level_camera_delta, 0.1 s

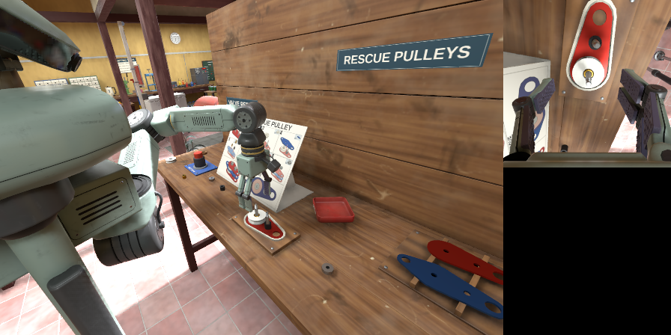R -14 371 572, 0 100 0, -68 0 -73, 86. Base. Camera 467, -4 42 91, 100 8 0

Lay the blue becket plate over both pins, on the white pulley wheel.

R537484476500500500500 B500500500
